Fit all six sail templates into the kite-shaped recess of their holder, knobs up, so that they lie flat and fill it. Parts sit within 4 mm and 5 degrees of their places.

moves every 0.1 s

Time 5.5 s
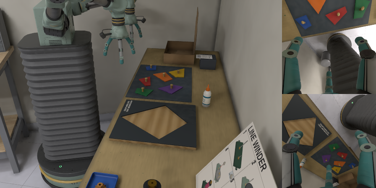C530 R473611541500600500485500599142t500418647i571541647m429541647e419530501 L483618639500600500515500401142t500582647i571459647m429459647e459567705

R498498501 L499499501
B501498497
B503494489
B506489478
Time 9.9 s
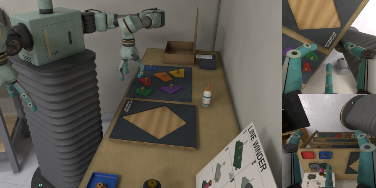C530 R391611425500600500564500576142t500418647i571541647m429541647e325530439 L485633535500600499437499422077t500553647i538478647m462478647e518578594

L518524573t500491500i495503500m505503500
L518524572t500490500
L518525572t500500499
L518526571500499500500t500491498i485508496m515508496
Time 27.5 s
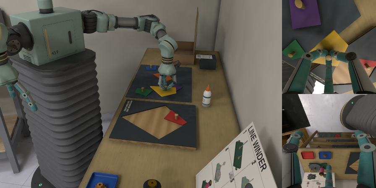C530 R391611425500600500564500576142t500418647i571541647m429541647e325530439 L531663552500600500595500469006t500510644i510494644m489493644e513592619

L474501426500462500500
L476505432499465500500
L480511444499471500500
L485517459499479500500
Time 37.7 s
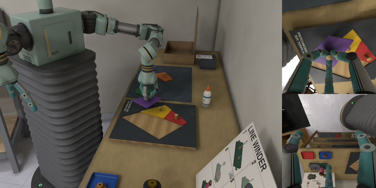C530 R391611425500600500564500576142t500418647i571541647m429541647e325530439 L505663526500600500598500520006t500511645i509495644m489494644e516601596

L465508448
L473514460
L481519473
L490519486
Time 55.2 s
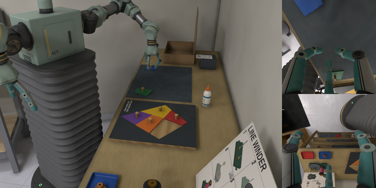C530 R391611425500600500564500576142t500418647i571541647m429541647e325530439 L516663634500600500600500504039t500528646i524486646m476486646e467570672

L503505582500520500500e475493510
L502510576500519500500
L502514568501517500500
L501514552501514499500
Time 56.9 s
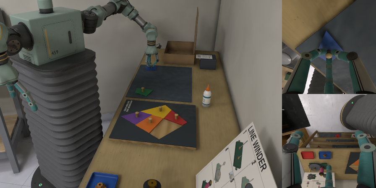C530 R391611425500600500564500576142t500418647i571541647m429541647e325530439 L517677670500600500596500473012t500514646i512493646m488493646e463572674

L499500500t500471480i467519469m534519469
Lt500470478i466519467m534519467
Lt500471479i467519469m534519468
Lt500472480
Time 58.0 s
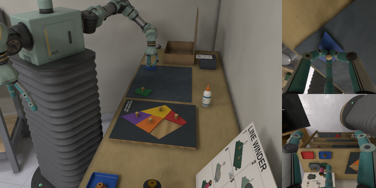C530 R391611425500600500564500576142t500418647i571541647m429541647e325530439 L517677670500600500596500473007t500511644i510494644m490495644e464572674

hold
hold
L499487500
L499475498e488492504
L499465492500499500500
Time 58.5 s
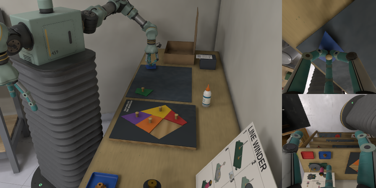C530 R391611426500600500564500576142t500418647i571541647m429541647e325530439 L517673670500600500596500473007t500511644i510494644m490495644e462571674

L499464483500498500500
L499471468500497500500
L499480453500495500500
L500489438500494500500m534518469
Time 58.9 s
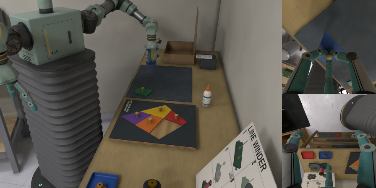C530 R391611425500600500564500576142t500418647i571541647m429541647e325530439 L517664658500600500597500477007t500511644i510494644m490495644e460567675

L500495428500493500500
L500498423500493500500e527513490
L500499422500492500500
L500499422499492500500
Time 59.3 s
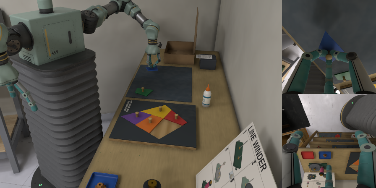C530 R391611425500600500564500576142t500418647i571541647m429541647e325530439 L517663632500600501599500486007t500511644i510494644m490494644e468570671

L500498421499492500500
L500498421499492500500
L500498421499492500500
L500499421500492500500
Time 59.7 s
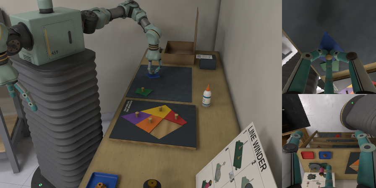C530 R391611425500600500564500576142t500418647i571541647m429541647e325530439 L518663605500600500600500495007t500511644i510494644m490494644e483578663

L500499421500493500500
L500499421500493500500
L500499421499493500500
L500498421500492500500e543527438
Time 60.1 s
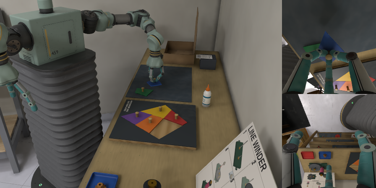C530 R391611425500600500564500576142t500418647i571541647m429541647e325530439 L518664577499600500600501504007t500511644i510494644m490494644e499589647

L500498421500492499500e540523431
L500498421500492499500
L500499422500492499500
L500499422500492500500
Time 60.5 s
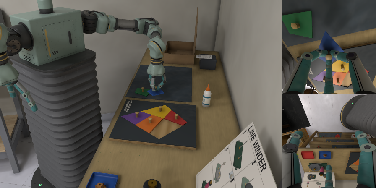C530 R391611425500600500564500576142t500418647i571541647m429541647e325530439 L518663550500600500599500514007t500511644i510494644m490494644e511597623

L500499422500493500500
L500498421499493500500
L500498421499493499500
L500498421499492499500
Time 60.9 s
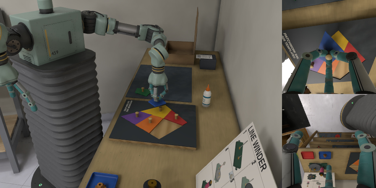C530 R391611425500600500564500576142t500418647i571541647m429541647e325530439 L518663523500600500598500522007t500511644i510494644m490494644e516601596

L500498422500492499500
L500499423500492500500
L500499424499493500500
L499503430499493499500
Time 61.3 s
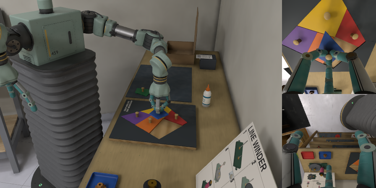C530 R391611425500600500564500576142t500418647i571541647m429541647e325530439 L518664496499600501595501531007t500511644i510494644m490494644e514602569

L500507438499494499500
L500514453499496499500
L500519468499497499500
L500520484
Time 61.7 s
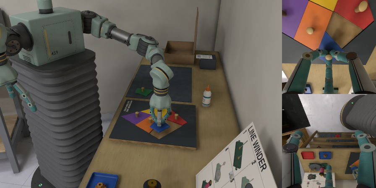C530 R391611425500600500564500576142t500418647i571541647m429541647e325530439 L518669479500600500593500536007t500511644i510494644m490494644e506603550

L500515494t500472479i468520470m534517469
L500509500
hold
L500500502
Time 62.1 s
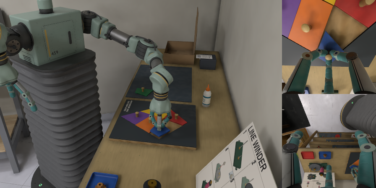C530 R391611425500600500564500577142t500418647i571541647m429541647e325530439 L518672478500600500593500536007t500511644i510494644m490494644e504606547

L500498501500500500500
hold
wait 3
L500499502
L500499503
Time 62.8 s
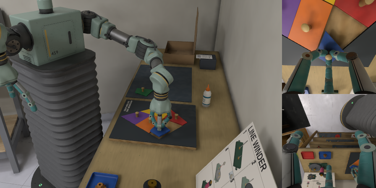C530 R391611425500600500564500576142t500418647i571541647m429541647e325530439 L519672478500600500593500536007t500511644i510494644m490494644e504606547

L500499504
L500498503
hold
hold
L500500502500499500500
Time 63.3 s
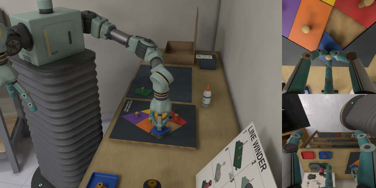C530 R391611425500600500564500576142t500418647i571541647m429541647e325530439 L519672479500600500593500536007t500511644i510494644m490494644e504606548

L499502502500498500500
L499503502
L499503502
L500504502
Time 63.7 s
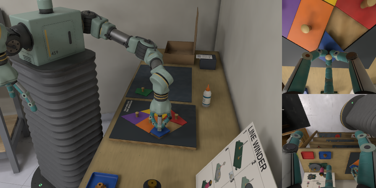C530 R391611425500600500564500576142t500418647i571541647m429541647e325530439 L519674479500600500592500538007t500511644i510494644m490494644e504606548

L500504501
L498503500
L496502499
L496501499500499500500
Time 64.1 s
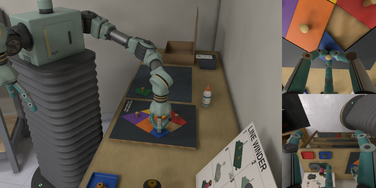C530 R391611425500600500564500576142t500418647i571541647m429541647e325530439 L518675478500600500592500538007t500511644i510494644m490494644e503607547

L497501500
L499500501
hold
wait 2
Lt500485491i481511487m520510487
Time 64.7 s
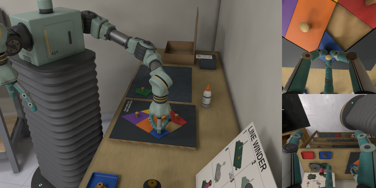C530 R391611425500600500564500576142t500418647i571541647m429541647e325530439 L518676478500600500592500539007t500511644i510494644m490494644e503608547

L499499501t500501500i499500500m501500500
Lt500501500i501499500m499499500
Lt500502500i502499500m498499500
L500498502t500501499
hold
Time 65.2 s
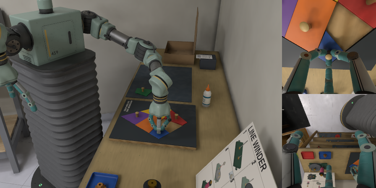C530 R391611425500600500564500576142t500418647i571541647m429541647e325530439 L518676478500600500592500539013t500514644i513492645m488492645e503608547

hold
hold
L500489502t500504501i503498500m496498500
L499479503t500510502i508495501m491495501
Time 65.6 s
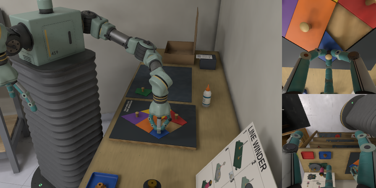C530 R391611425500600500564500576142t500418647i571541647m429541647e325530439 L518675478500600500592500539014t500515644i513492645m487492645e503607547

L498469508t500511502i509495501m490495501
L497468517t500509502i507496502m492496502
L495474532i504498501
L492482546i503499501
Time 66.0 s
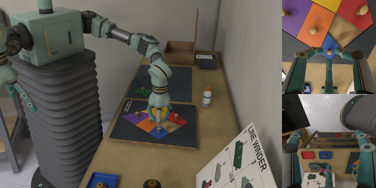C530 R391611425500600500564500576142t500418647i571541647m429541647e325530439 L517665482501600500592499539036t500526646i522487646m478487646e508602553

L490491560m499499500
L488496568
L487498573
L487499574
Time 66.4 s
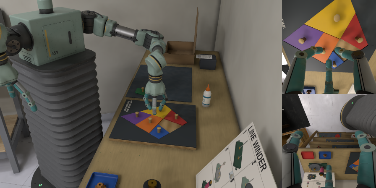C530 R391611425500600500564500577142t500418647i571541647m429541647e325530439 L514663504501600500592499539038t500527647i524486647m477486646e515602575

L487499575
L487499575
L487499575
L487499575
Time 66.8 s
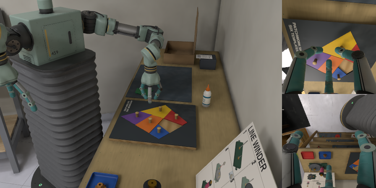C530 R391611425500600500564500576142t500418647i571541647m429541647e325530439 L509663529501600500592499539038t500527647i524486647m477486646e516602600

L487499575
L486500574
L486502573
L487506572
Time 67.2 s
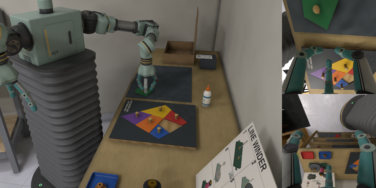C530 R391611425500600500564500576142t500418647i571541647m429541647e325530439 L505664555501600500592499539038t500527647i524486647m477486646e510599625

L488511567
L489514560
L491514546
L494511532
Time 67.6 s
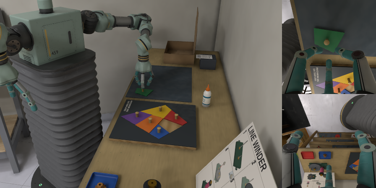C530 R391611425500600500564500576142t500418647i571541647m429541647e325530439 L502668576500600500592500539038t500527647i524486647m477486646e500593644

L496506518
hold
hold
hold
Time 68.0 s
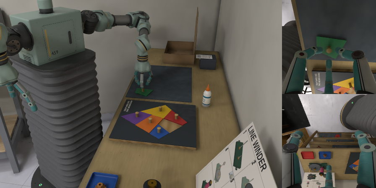C530 R391611425500600500564500576142t500418647i571541647m429541647e325530439 L501670580500600500592500539038t500527647i524486647m477486646e498592648

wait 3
L499500500
hold
hold
L499499500
hold
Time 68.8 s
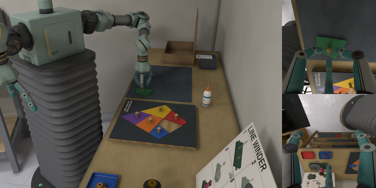C530 R391611425500600500564500576142t500418647i571541647m429541647e325530439 L501670580500600500592500539038t500527647i524486647m477486646e498592647

hold
L499507500t500492500i493504500m507504500
L499515500t500488500i490506500m510506500
L499520500t500488500i489506500m510506500
L499518500t500499499i497502499m503502499
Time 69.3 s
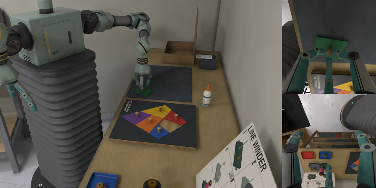C530 R391611425500600500564500576142t500418647i571541647m429541647e325530439 L501674580500600500592500539019t500517647i516491647m484491647e498594647

L499511501t500490496i487507494m512507494
Lt500478488i473515481m526515482
Lt500468479i464521467m536521468
Lt500470478i466520466m534520467
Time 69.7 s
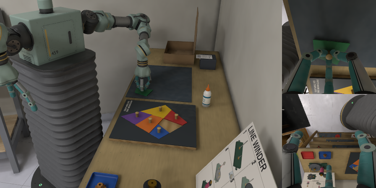C530 R391611425500600500564500576142t500418647i571541647m429541647e325530439 L501677580500600500592500539007t500512645i510494644m490494644e498595646

L499499500i466521467m534520468
Lt500471479
Li467521468
hold
L500493500
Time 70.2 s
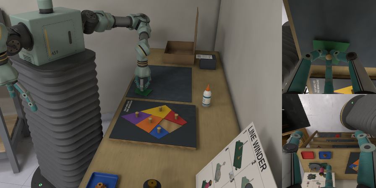C530 R391611425500600500564500576142t500418647i571541647m429541647e325530439 L501677580500600500592500539007t500511644i509494644m490494644e499595646

L500482500
L501471497500501500500
L502464491500502500500
L507467478500503500500
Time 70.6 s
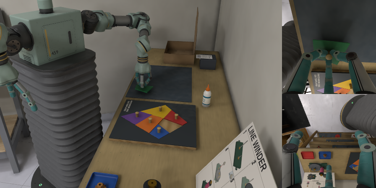C530 R391611425500600500564500576142t500418647i571541647m429541647e325530439 L501670579500600500592500538007t500511644i509494644m490494644e499593646

L512475463500505500500
L517485449500506500500
L520493439500508500500
L522497432500509500500
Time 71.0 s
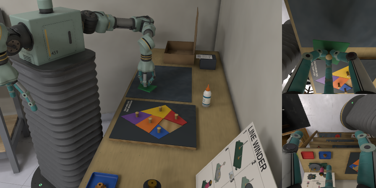C530 R391611425500600500564500576142t500418647i571541647m429541647e325530439 L506664563500600500595500532007t500511644i509494644m490494644e506597633

L523498429500509500500e527512429
L523498428500509500500
L524498428500509499500
L524498429499509499500
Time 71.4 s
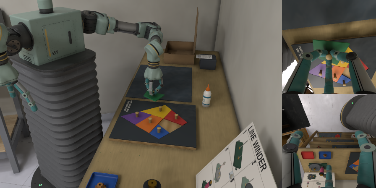C530 R391611425500600500564500576142t500418647i571541647m429541647e325530439 L515663539499600501598500521007t500511644i509494644m490494644e515601609

L524498429499509499500
L524498429499509499500
L523499429500510499500
L522501432500509499500
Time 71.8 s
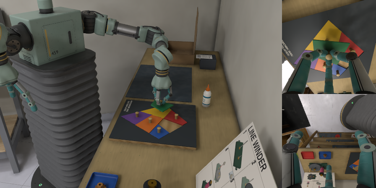C530 R391611425500600500564500576142t500418647i571541647m429541647e325530439 L523663514500600500599500510007t500511644i509494644m490494644e516601584

L520505438499508500500
L517510450499506499500
L513517464499505499500
L508520479
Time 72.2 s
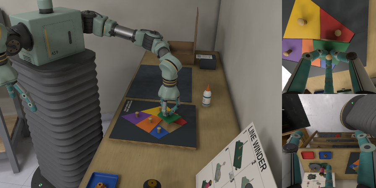C530 R391611425500600500564500576142t500418647i571541647m429541647e325530439 L529667494500600501600500502007t500511644i509494644m490494644e512601563

L504518491
L501512498
L500506501
hold
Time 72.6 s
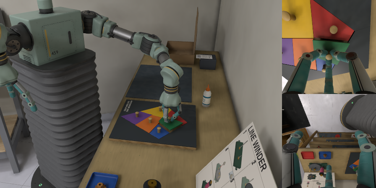C530 R391611425500600500564500576142t500418647i571541647m429541647e325530439 L530672492500600500600500501007t500511644i509494644m490494644e510604559

hold
hold
L499501501
L499504502500501500500
L499506502
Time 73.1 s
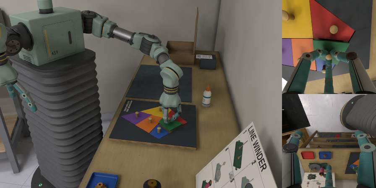C530 R391611425500600500564500576142t500418647i571541647m429541647e325530439 L530673492500600500600500501007t500511644i509494644m490494644e510604559

L499506502
L500505501
L500504501
hold
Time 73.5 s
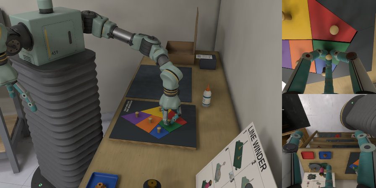C530 R391611425500600500564500576142t500418647i571541647m429541647e325530439 L530675492500600500600500500007t500511644i509494644m490494644e509605558

hold
hold
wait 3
L500499503
Li468522469
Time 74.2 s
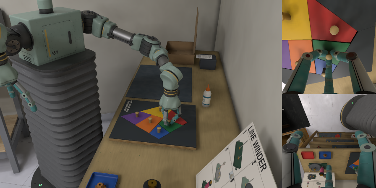C530 R391611425500600500564500576142t500418647i571541647m429541647e325530439 L530676492500600500600500500007t500511644i509494644m490494644e509606558

hold
hold
Lt500477485i474517478m527516478
Lt500492496i490507494m510506494
Lt500501500i501500500m499500500
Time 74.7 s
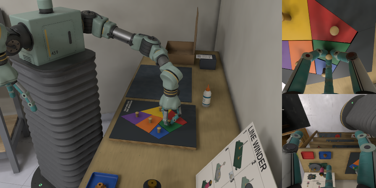C530 R391611425500600500564500576142t500418647i571541647m429541647e325530439 L530676492500600500600500500008t500512645i510493644m490493644e509606559

Lt500502500i501499500m499499500
Lt500503500i502499500m498499500
hold
hold
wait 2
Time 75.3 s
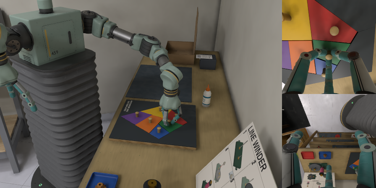C530 R391611425500600500564500576142t500418647i571541647m429541647e325530439 L530676492500600500600500500014t500515645i513492645m487492644e509606559

L499493501t500509501i508496501m492496501
L499487501t500519501i517491501m483491501
L500474501t500520502i518490502m482490502
L500463502i514492501
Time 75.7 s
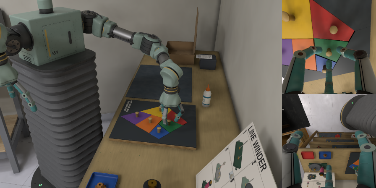C530 R391611425500600500564500576142t500418647i571541647m429541647e325530439 L530671492500600500600500500049t500534647i527484646m472484646e510604559

L500451502t500506500m493496501
L500446502
L500446501t500501500m498499500
L499452501t500501500
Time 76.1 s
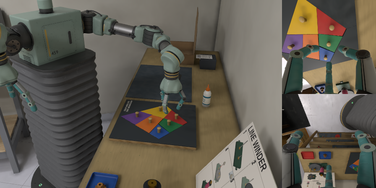C530 R391611425500600500564500576142t500418647i571541647m429541647e325530439 L530653492500600500600500500058t500537647i532481646m468481647e513593561

L499463501
L499475502
L499487502
L500494502
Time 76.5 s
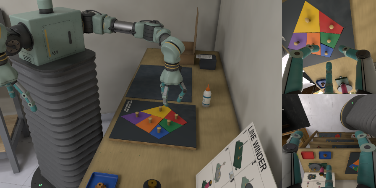C530 R391611425500600500564500576142t500418647i571541647m429541647e325530439 L530645492500600500600500500059t500538647i532481646m467481647e513587561

hold
hold
hold
hold
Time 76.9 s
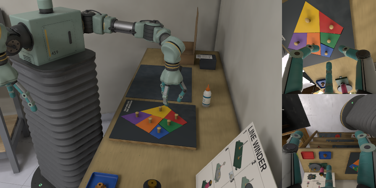C530 R391611425500600500564500576142t500418647i571541647m429541647e325530439 L530645492500600500600500500059t500538647i532481646m467481647e513587561

hold
hold
hold
hold
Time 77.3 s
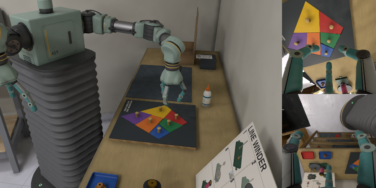C530 R391611425500600500564500576142t500418647i571541647m429541647e325530439 L530645492500600500600500500059t500538647i532481646m467481647e513587561

done
